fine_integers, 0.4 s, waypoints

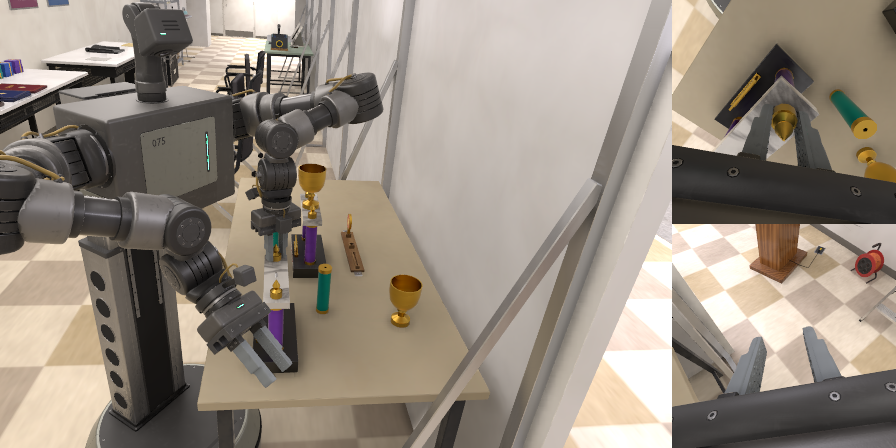R 616 -287 269, 82 -4 -57, 11 -97 22, 40. L 349 72 208, 0 0 -100, 39 92 0, 24. Base. Camera 930 -713 786, -42 79 -45, 86 50 7
61567,-28697,26868,26449,2965,13767,4042,34895,7169,20799,6233,30748,-35,2450,0,0,0

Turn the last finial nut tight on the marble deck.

61566,-28667,26878,26446,2967,13767,4042,34867,7243,20789,1275,31333,-40,3746,-1,0,-4
